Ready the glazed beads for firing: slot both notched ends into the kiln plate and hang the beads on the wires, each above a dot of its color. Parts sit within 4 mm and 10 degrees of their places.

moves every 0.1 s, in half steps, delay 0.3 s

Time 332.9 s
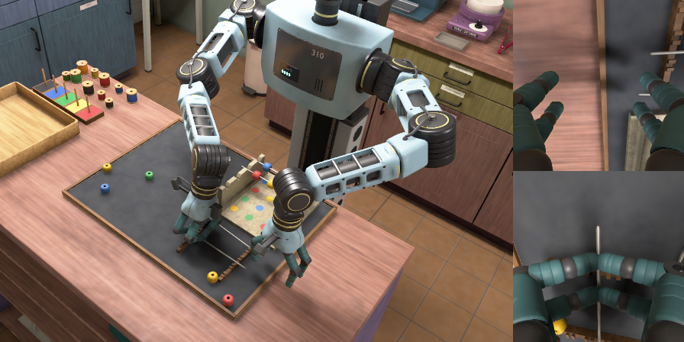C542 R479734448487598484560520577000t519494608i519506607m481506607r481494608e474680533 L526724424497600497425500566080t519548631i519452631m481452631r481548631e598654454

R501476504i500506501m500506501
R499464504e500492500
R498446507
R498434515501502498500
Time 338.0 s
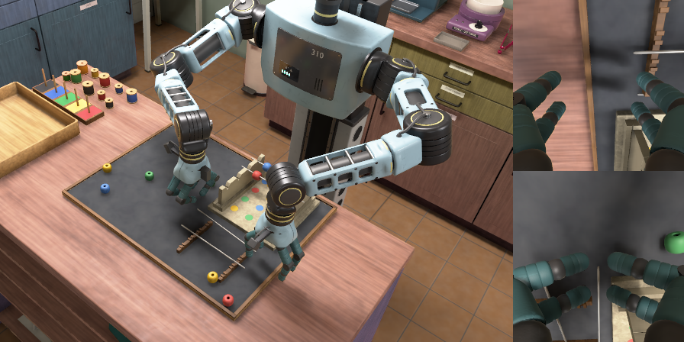C542 R476729475500600500566500576012t519485609i519514609m481514608r481485609e456685548 L523724427497600497422500562065t519541631i519459631m481459631r481541631e596653454

R501528502t500499501i500500501m500501501r500500501 L528480481502432499500t500488500i500512500m500512500r500488500
R501516502t500501499i500498499m500498499r500502499 L529480479502430499500t500487500i500512500m500512500r500488500
R501508502t500503499i500496498m500496498r500504498 L529480477502428499500t500491500i500509500m500509500r500491500
Rt500504498i500495497m500495497r500505497 L531480476502428499500t500496498i500507498m500506498r500493498e509488504
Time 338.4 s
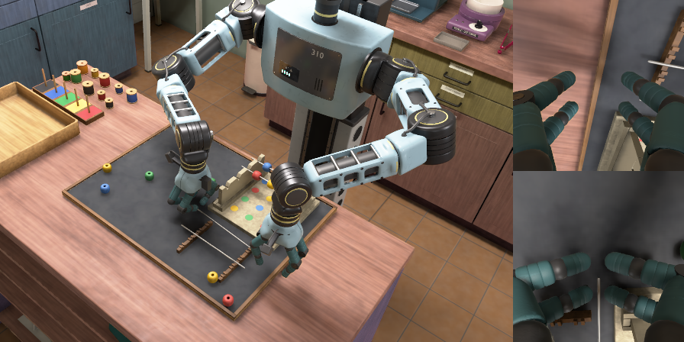C542 R476736474500600500566500576010t519486608i519513608m481513608r481487608e457688549 L527722425498600497407499537038t519527631i519473631m481473631r481527631e598652454

Rt500500501i500501501m500501501r500499501 L531480476502428499500t500497500i500505500m500504500r500495500
L530480474502428499500t500497499i500504499m500504499r500496499
L529480473502428499500t500494499i500507498m500508498r500493498
L529480473502428499500t500499500i500501500m500501500r500499500
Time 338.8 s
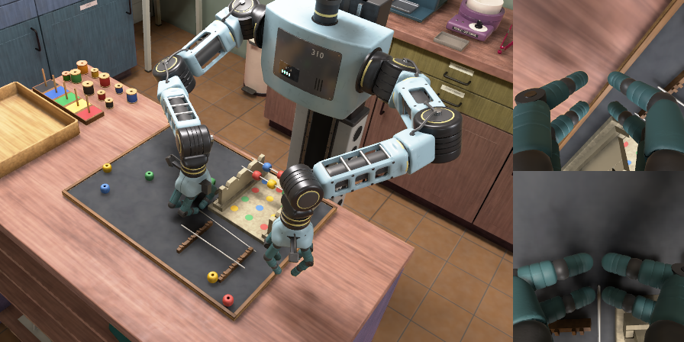C542 R476737474500600500566500576004t519489608i519510607m481510607r481490607e457688549 L531719421499600498400499501018t519516631i519482631m481482631r481518631e600651454

R499500502t500499501 L529480471500428500500t500497500i500505499m500504499r500495499
L529482471500430500500t500501501i500500501m500499501r500500501
Ri500501501r500499501 L526482474500438500500t500502500i500498501m500498501r500502501
Rt500498502 L523484479502448499500
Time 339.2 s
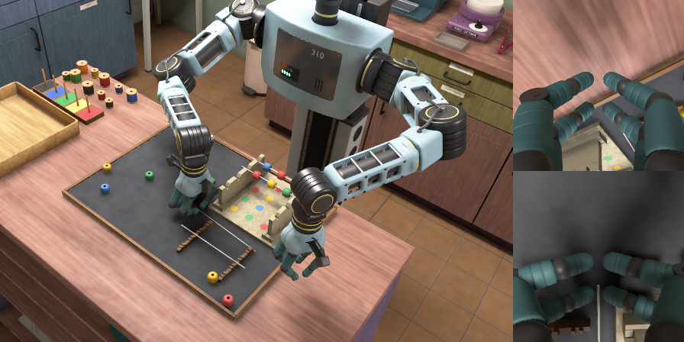C542 R476737474500600500566500576007t519488608i519512608m481512608r481488608e457688549 L536716417500600499408499460008t519512630i519488630m481488630r481512630e602650455

L518488484502462499500t500501500
Ri500502501 L512492490500472500500
L507494494
hold
